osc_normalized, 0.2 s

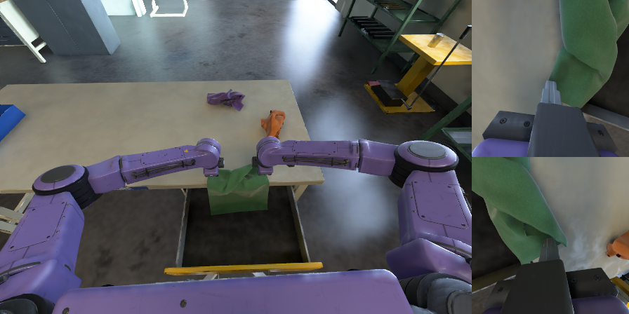R 517 -130 836, 31 -1 -95, 95 -3 31, 0. L 521 66 836, 31 -1 -95, -95 3 -31, 0. Base. Head -3 54. Camera 117 -4 1476, 59 -3 -81, -5 -100 0

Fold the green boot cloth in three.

[0.069, -0.003, 0.000, 0.000, 0.000, 0.000, 0.91, 0.072, 0.000, 0.000, 0.000, 0.000, 0.000, 1.00, 0.000, 0.000, 0.000, 0.000, 0.000]
